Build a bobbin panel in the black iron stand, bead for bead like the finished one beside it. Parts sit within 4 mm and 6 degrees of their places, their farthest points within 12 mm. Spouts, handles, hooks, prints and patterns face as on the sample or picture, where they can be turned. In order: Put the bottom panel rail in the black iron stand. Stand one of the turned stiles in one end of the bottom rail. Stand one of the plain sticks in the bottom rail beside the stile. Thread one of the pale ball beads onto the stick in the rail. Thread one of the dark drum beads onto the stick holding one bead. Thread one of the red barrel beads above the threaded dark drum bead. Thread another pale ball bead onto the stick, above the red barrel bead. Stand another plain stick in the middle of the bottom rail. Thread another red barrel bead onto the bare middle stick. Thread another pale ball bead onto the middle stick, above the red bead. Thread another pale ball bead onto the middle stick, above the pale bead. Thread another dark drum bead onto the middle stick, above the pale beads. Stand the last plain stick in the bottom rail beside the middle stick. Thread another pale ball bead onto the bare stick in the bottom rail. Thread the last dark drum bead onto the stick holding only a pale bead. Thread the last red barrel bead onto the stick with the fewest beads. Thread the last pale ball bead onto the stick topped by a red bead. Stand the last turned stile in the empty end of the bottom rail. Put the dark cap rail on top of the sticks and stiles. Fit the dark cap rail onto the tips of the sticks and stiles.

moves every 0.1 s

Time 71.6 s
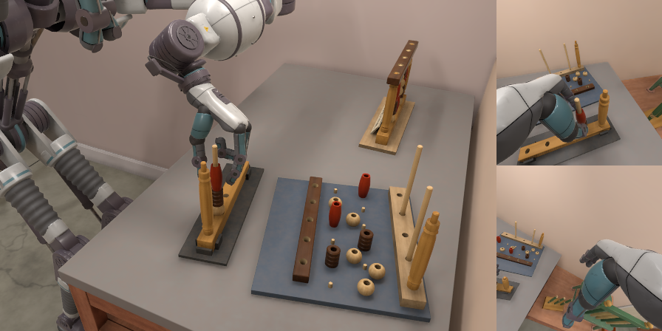C535 R451530357500600500589500454119t521486652i530630654m506630655e349554342 L484622421487592464403497525019t521470653i523414655m509446588e516567551

L504481509e500488512
L508474513e500484518
L518474513m500500501e499484521
L529480509500499500500e499490521
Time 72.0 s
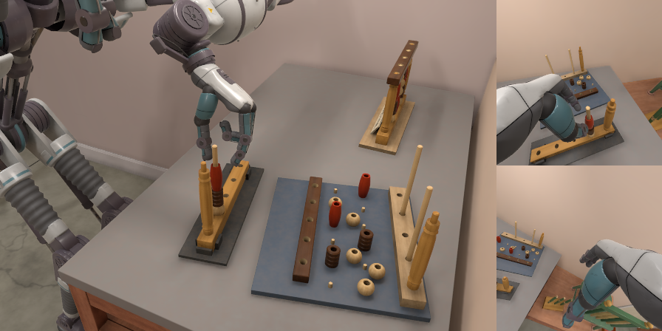C535 R451530357500600500589500454119t521486652i530630654m506630655e349554342 L488613425488592464403497525019t521470653i523414655m508446592e516562558

L540489497500498500500e500495514
L547501487500498500500t500501500i499499500e500501503
L550510476500498499500t500502500i499498499e501507492
L549512470499497498500e501509483
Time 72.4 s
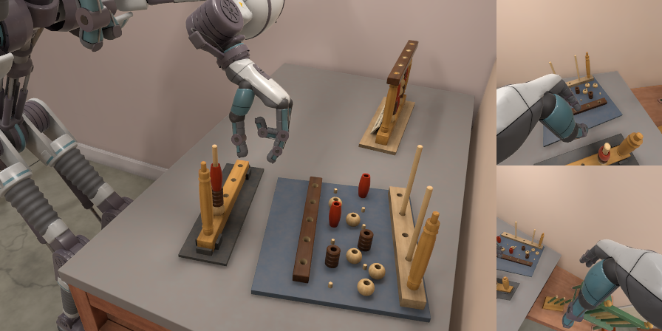C535 R451529357500600500589500454119t521486652i530630654m506630655e349553342 L506611421488592464403497523020t521471653i522413655m508446593e516562559

L545515466499497498500i500499500e500510473
L543515463499497499500e500510471
L542516461499497499500e499510467
L541519461499497498500e498512465
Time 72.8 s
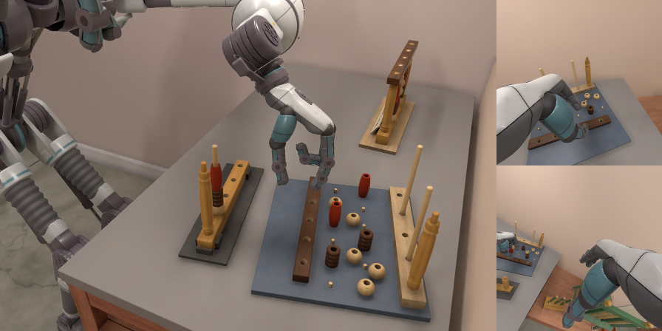C535 R451530357500600500589500454119t521486652i530630654m506630655e349554342 L525618407490593463402497519022t521472653i522412655m508446593e516566548

L540518461499497497500e496511463
L538522461499496498500e494513460
L535525462e493515460
L531529464499497498500e492518462
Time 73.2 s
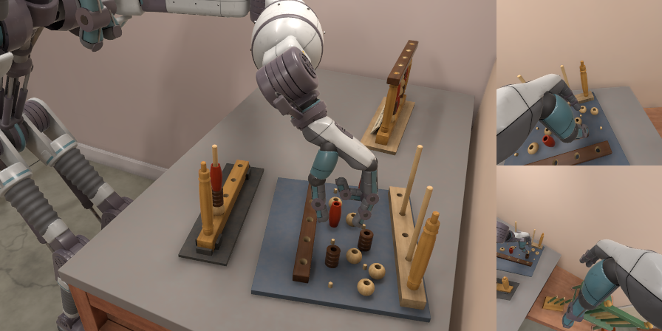C535 R451529357500600500589500454119t521486652i530630654m506630655e348553342 L541626391493593463401499515022t521472653i522412655m508446593e514570532

L522531471e492519468
L513528477e492517476
L505522486e494514485
L500515492e497509491
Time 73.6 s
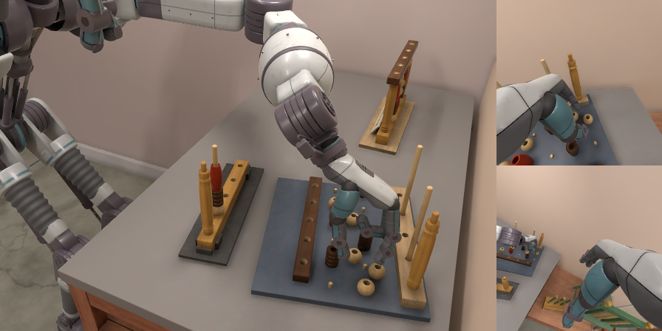C535 R451529357500600500589500454119t521486652i530630654m506630655e348553342 L548637381495593462401500514022t521472653i522412655m508446593e510577521

L499508497
hold
L500500499
hold
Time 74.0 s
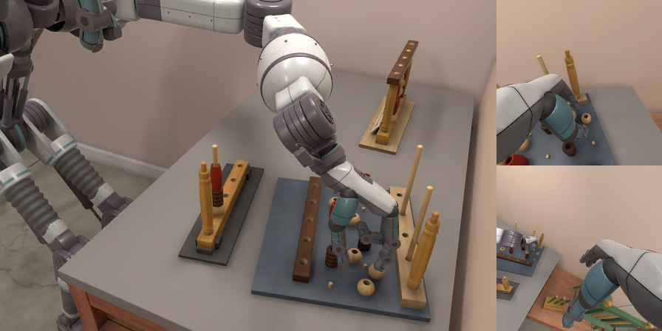C535 R451529357500600500589500454119t521486652i530630654m506630655e349554342 L548639381496592462401501514022t521472653i522412655m508446593e510578520

hold
hold
L501502499
L503505497
L506511495
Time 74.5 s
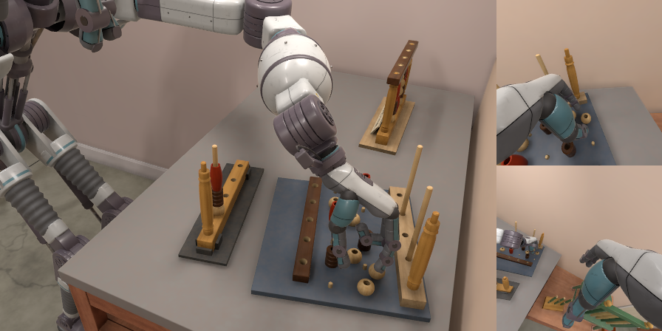C535 R451529357500600500589500454119t521486652i530630654m506630655e349554342 L548640380496592462401501514022t521472653i522412655m508446593e510579519

L506515493499500500500
L504517492
L501517493t500498500i500503500
L499513495t500495500i500506500e497505493
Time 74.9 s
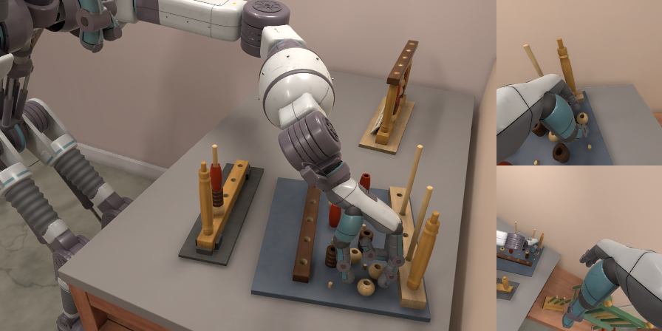C535 R451530357500600500589500454119t521486652i530630654m506630655e349554342 L550646377495592461401501514021t521471653i523413655m508446593e508583516

L499508497t500495500i500506500e498501495
L500503498t500495500i501506500
Lt500496500i501506500
Lt500496500i500501500
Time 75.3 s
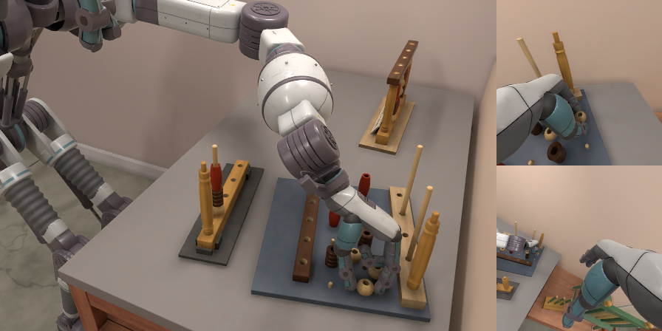C535 R451529357500600500589500454119t521486652i530630654m506630655e348553342 L550649376496592461401501514012t522465653i523419655m508446593e508583515

Lt500500499i500503499
L500500500t500497499i501506498m500500499
L500496500t500493498i501510497m500500496
L499490500t500491498i501511497
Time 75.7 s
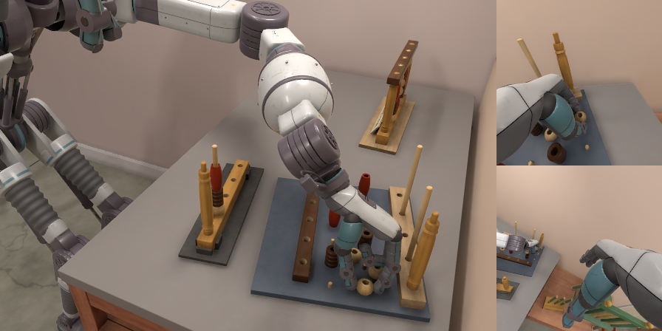C535 R451530357500600500589500454119t521486652i530630654m506630655e348553342 L550648376496592461401501514011t521465653i523421654m508446590e508583515

L498479502t501491498i501510498m500500496
L495470505m500500496
L488463512m500500496e507478515
L480462519501501500500m500500496e509475523
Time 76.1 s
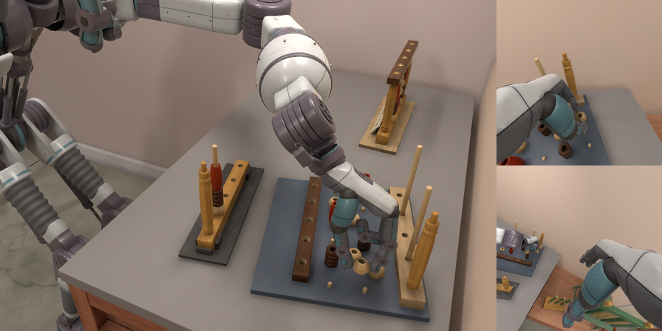C535 R451529357500600500589500454119t521486652i530630654m506630655e348553342 L547635379496592461401501514011t521465653i523421655m508446585e510578518

L473462526501502501500m500500496e510477530
L467468531501502501500e510482535
L465470534500502501500m500500496e509482536
L464473535501503501500e507484535
